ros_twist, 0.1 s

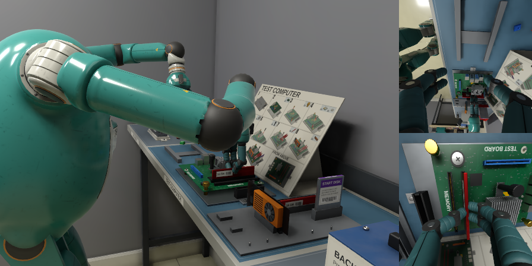R 464 -148 906, 2 12 -99, 0 99 12, 0, tips 0 -6 144, 12 10 146, -12 10 146. L 405 167 1012, 0 -38 -93, 100 0 0, 68, tips 0 43 145, 12 -42 147, -12 -42 147. Base. Camera 45 -966 1223, 35 91 -23, 94 -35 2

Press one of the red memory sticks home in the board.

right_twist: {linear: {x: 0.000, y: 0.000, z: 0.000}, angular: {x: 0.00, y: 0.00, z: 0.00}}
right_gripper: {position: 0.000}
right_thumb: {thumb_x: 0.000, thumb_y: 0.000, thumb_z: 0.000}
right_index: {index_x: 0.000, index_y: 0.000, index_z: 0.000}
right_middle: {middle_x: 0.000, middle_y: 0.000, middle_z: 0.000}
left_twist: {linear: {x: 0.000, y: 0.000, z: 0.000}, angular: {x: 0.00, y: 0.00, z: 0.00}}
left_gripper: {position: 0.068}
left_thumb: {thumb_x: 0.000, thumb_y: 0.000, thumb_z: 0.000}
left_index: {index_x: 0.000, index_y: 0.000, index_z: 0.000}
left_middle: {middle_x: 0.000, middle_y: 0.000, middle_z: 0.000}
cmd_vel: {linear: {x: 0.000, y: 0.000}, angular: {z: 0.00}}
